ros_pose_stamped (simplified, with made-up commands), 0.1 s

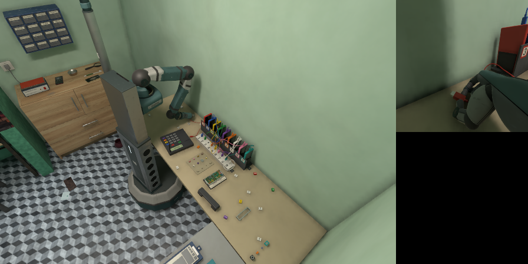R 424 -55 12, 61 38 -69, 53 -85 0, 3, tips 18 35 106, 18 61 108, 7 45 62. Base. Camera -541 -1028 1249, 51 46 -73, 68 -73 1
pose: {position: {x: 0.4244, y: -0.0553, z: 0.0122}, orientation: {x: -0.884, y: -0.253, z: -0.377, w: 0.107}}
gripper: {position: 0.0029}
thumb: {thumb_x: 0.0181, thumb_y: 0.0350, thumb_z: 0.1063}
index: {index_x: 0.0180, index_y: 0.0608, index_z: 0.1077}
middle: {middle_x: 0.0065, middle_y: 0.0449, middle_z: 0.0618}
base: {forward: 0.0000, left: 0.0000, turn_left: 0.000}

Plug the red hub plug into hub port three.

pose: {position: {x: 0.4245, y: -0.0554, z: 0.0121}, orientation: {x: -0.884, y: -0.254, z: -0.377, w: 0.108}}
gripper: {position: 0.0000}
thumb: {thumb_x: 0.0188, thumb_y: 0.0452, thumb_z: 0.1011}
index: {index_x: 0.0201, index_y: 0.0498, index_z: 0.1023}
middle: {middle_x: 0.0065, middle_y: 0.0450, middle_z: 0.0617}
base: {forward: 0.0001, left: 0.0000, turn_left: 0.000}
